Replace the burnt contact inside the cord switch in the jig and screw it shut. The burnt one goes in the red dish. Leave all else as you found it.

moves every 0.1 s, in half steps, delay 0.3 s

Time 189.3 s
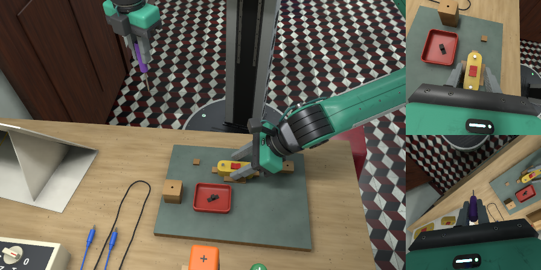C550 R461606400500600500583500445016e383551449 L511659363433574508512500599046e633606396

L502476502
R502500500 L508454502
R518506488 L538452498
R536514470500502500500 L572460493
R560524451500504500500 L602472489
R579534435498506500500 L618484487500500498500
R589538427498506500500 L620488487
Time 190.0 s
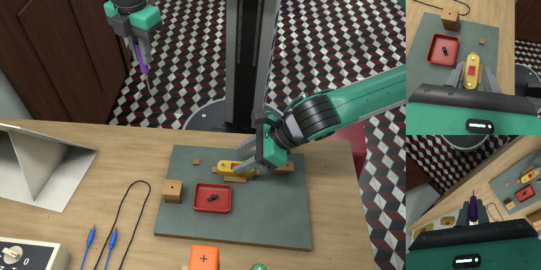C550 R462607399500600500583500445016e384552448 L515652363433574508511500599046e637602396

R591538425498506500500 L612488487
R589538425498506500500 L588490491
R587538425498506500500 L562490495
R581536429 L530494500
R573536439498504498500
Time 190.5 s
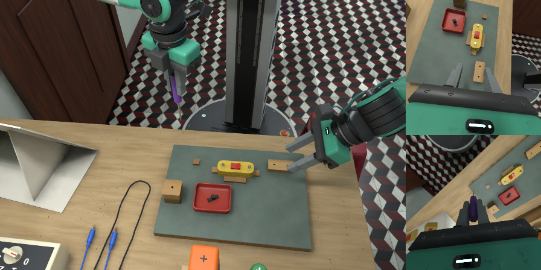C550 R483616381500600501580501441016e403557427 L545647359434574507511500599046e657588407

R548538460496504498500
R522538482 L498498502
R506522496498500500500
R498506500
hold
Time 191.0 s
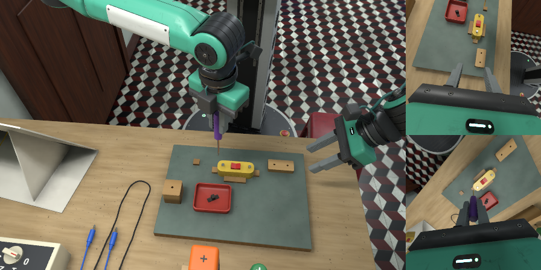C550 R504627364500600501578501437016e426564415 L554646358434574508511500599046e661584411

hold
R502498502
R506500500
R506500500
R504500500
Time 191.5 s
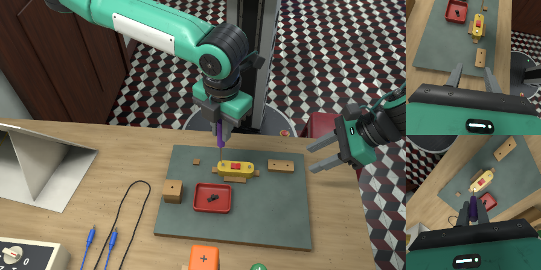C550 R504630363500600500578500437016e428566414 L554646358434575508511500599046e661584411

R500502502
hold
R498502504
hold
hold
